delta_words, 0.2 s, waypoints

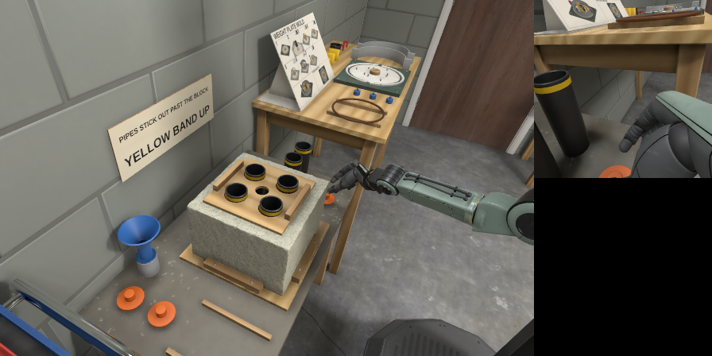R 275 730 898, -61 77 21, 33 0 94, 23, tips 19 27 149, 20 85 150, 8 53 90, -13 48 80. Base. Camera 800, 3 62 78, 100 -6 0

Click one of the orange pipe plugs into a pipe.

R left 1 down 4 tipaway 0 close 1t500500500i499500500m500500501r500500500 B500500500
